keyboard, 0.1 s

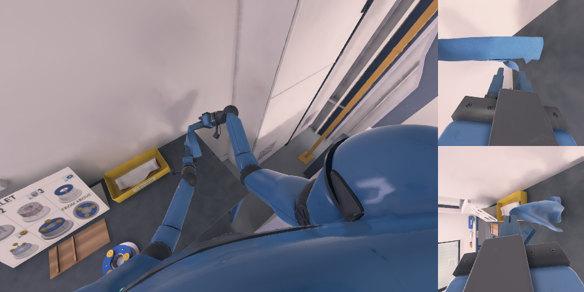R -139 625 567, -87 49 3, 43 74 52, 2. L -179 778 498, -18 41 89, 5 91 -41, 32. Base. Camera 906, 0 81 58, 100 0 0

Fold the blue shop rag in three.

R> x1 L> f2 s1 i1 q1 l3
